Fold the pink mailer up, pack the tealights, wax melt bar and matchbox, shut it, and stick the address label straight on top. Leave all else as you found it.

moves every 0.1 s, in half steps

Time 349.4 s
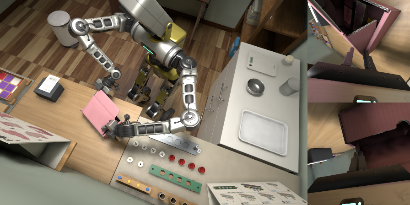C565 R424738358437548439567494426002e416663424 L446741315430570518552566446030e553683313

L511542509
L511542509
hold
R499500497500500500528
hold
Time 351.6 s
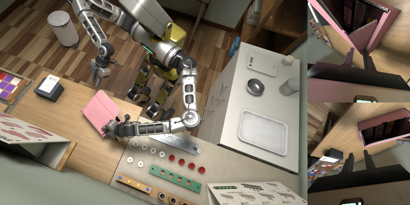C565 R432714374464586464568498427030e416641450 L446741316430569518552566445029e554684313

R559500448542496460500
R559504445540496459500
R559506445538498463500
R559508445532498468500
R554526449519498481500
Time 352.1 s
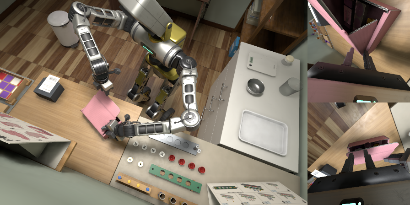C565 R448715360497600497570500428030e422648427 L446741316430569518552566445029e554684313

R543548459
R527564479
R514570500
R510578511
R510584511
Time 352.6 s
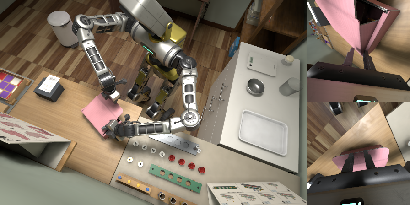C565 R457730357500600500570500429030e424655418 L446741316431570518552566445028e553684313

R510584511
R506578509e500526486
R504570505e502524485 L509538508503502492500
R502564504e502528485
R500562500e502532485
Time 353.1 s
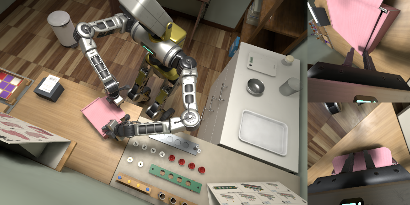C565 R458749359499600499570500429030e424663414 L446741316430570518552565445028e553684313

R497560498e502532485
R490540489
R484516485
R483488482494500506500
R483468482488500511500
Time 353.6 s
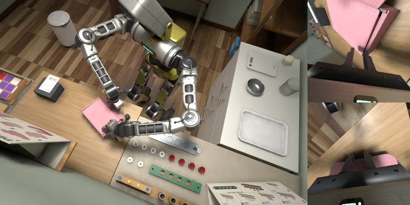C565 R457757358498600499570501429030e425667412 L446741316430570518552566445027e553684313

R485456483484500514500
R485454483484500514500
R484454480486500515500
R482456479487500513500
R481468478490500508500
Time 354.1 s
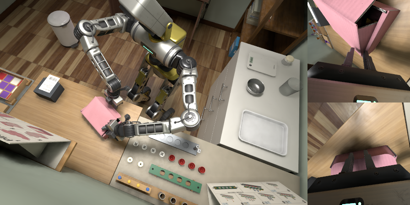C565 R454746355486598487570501428030e427657414 L446741316430570518552566445028e553684313

R479480477
R477484473
R473484471
R474486469496500502500
R478490472495500504500
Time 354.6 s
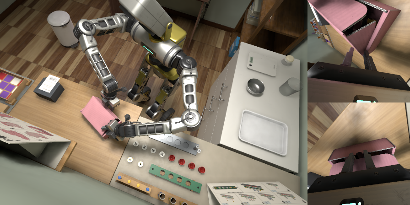C565 R449743350485598486570501429030e426658414 L446740315429569518551567446031e554684313

R484492480
hold
hold
hold
hold
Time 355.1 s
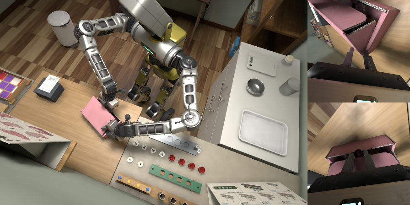C565 R448743349484598485570501429030e426658414 L446741316430569518551567446030e554684313

hold
hold
hold
R498498499 L509538508496502483500
R502498501497498501500 L509538508491500477500
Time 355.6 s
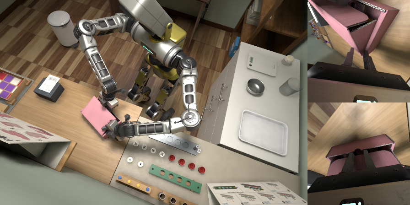C565 R448742349484597485570501429030e426658414 L446741316431571517553564444028e553683313

L509536508487500475500
R499500497500500500500 L511536509486500474500
L511536509482500472500
R498498499 L511538509482500469500
R502492515 L512538508487500475500e460474510
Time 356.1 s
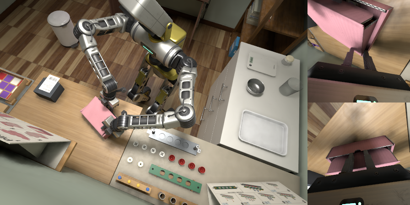C565 R449743349484597484571500430030e426657415 L446742316444583503563544436029e545673315

R503480533 L512536508
R491456537 L513534506
R475442529
R459454498
R455484467
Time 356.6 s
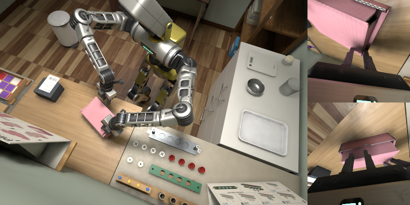C565 R444732356484597483571500429030e422651423 L446742316447585500564540435029e543671315

R467522467
R485548483e503522481
R494554494
R496550495
R496542495
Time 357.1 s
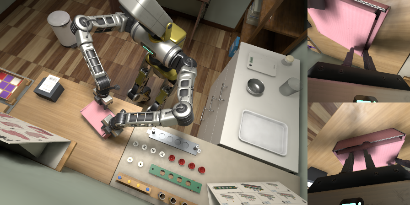C565 R440741351484597484571500429030e422657419 L446742316447585500564540434029e542670315

R499532497
R498522499
R498516499
hold
hold
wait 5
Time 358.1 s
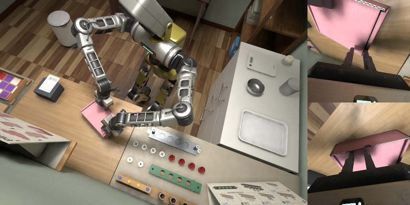C565 R440745351484597484571500429030e422659418 L446742316447585500564540434029e542670315

R492472505500500500505 L513502501501500487506
R486436515 L515474495498500477500
R473424535495500504500 L511450490490502467500
R460436555492500509500 L512442493485504460500
R450450568490500512500 L525456497482504453500
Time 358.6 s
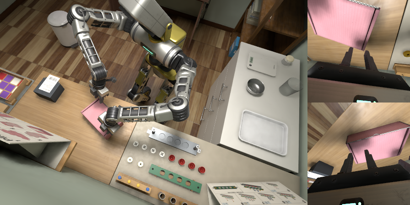C565 R433731360480596480571500429035e419650430 L449733315471596494570517431035e537663319

R447456568487500513500e480460591 L536470499483502456500
R449460569487500513500 L529484499488502471500
R452462564488500511500
R470478540493500507500
R489492514
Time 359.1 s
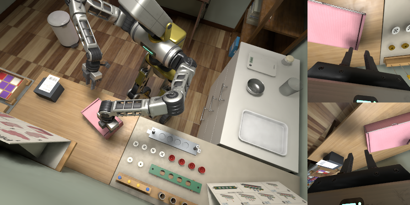C565 R422722375471591470571499430035e414644453 L454730315488598487571500429035e531658323

hold
hold
R500502500
hold
L500502500
R500502500
L500502500
R500502500
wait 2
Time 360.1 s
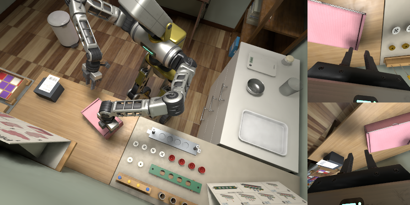C565 R422722375471591471571500430035e414644453 L454730315488598488571500430035e531658322

R500502500
R505508496497500493500
R513518491495498482500
R522526488488498471500
R528530482483500460500
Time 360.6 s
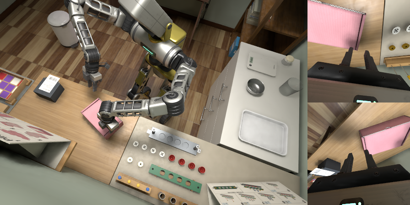C565 R426726373486593465570484431035e411648454 L454730315488598488571500430035e531658322

R530532479476502452500e467556533
R524528473468506446500e465566547
R513520473460512444500e467578559
R493512474453520444500
R464506482451530447500
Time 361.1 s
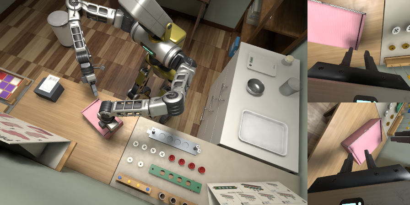C565 R428732366522572434542432440035e402667467 L454730315488598488571500430035e531658322

R432502495449540453500
R403504514450548463500
R378510539453556473500
R363518562461562482500
R358522585468564491500
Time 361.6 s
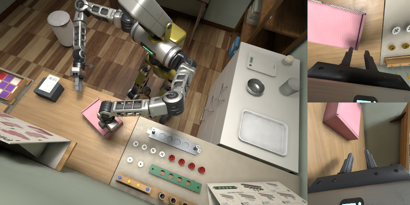C565 R398735375496534406496406466035e405686490 L454730315488598488571500429035e531658322

R363524603475562498500e537524576
R376526613483558504500e538520567
R397522610490550508500e534510555
R422516597495540508500
R444512576497530508500 L500502500
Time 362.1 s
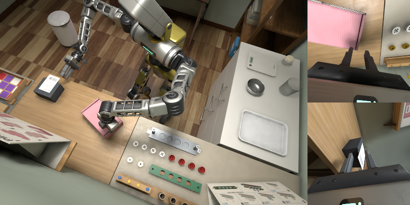C565 R370740403453522414489402481035e414689507 L454730315488598488571500430035e531658322

R467506548500518504500
R487502520499508502500
hold
hold
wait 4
R501498498
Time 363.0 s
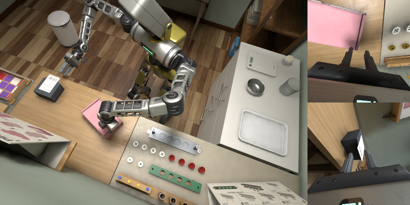C565 R368741407448521417489402483035e415689509 L454730315488598488571500430035e530658322

hold
hold
hold
R467504503
R437510505500502500500
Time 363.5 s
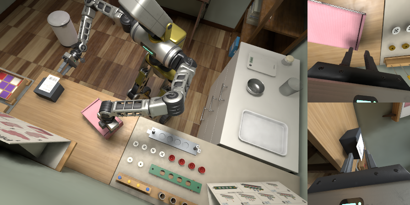C565 R363741407448520417489402483035e415689509 L454730315488598488571500430035e530658322

R445510493
R471506482
R481506474
R481508471
R485506476
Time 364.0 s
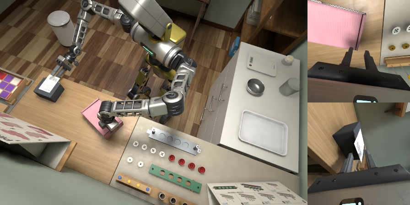C565 R355743401448521417489402483035e410691502 L454730315488598488571500430035e530658322

R489504484
hold
hold
hold
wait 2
R500500500500500500465 L500500500500500500505
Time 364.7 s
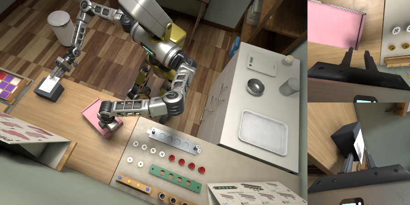C565 R355743400447521417489402483034e409692500 L454730315488598488571500430035e530658322

hold
hold
hold
hold
R500514500503500495500
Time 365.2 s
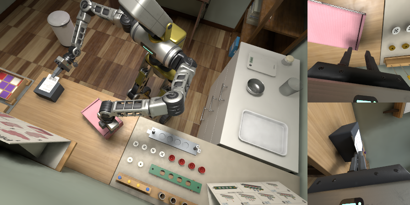C565 R355742400447518417491402484000e409692500 L454730315488598487571500430040e530658322

hold
hold
R500510500
R500502500
R501478503
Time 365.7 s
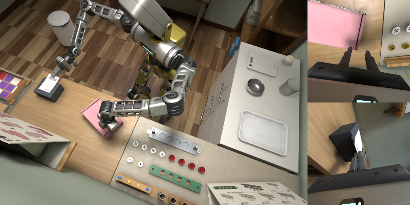C565 R355742400447520417490402483000e409691500 L454730315488598488571500430040e530658322

R505442508
R514418504
R528420494
R546444477
R564474463500504500500
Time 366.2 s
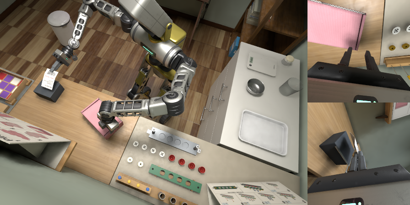C565 R362724398447521417489402483000e413687507 L454730315488598488571500430040e530658322

R575496453500508500500
R577504450500510500500
R574504450500512500500e467498444
R574504450500514500500e463496431
R574504450500514500500
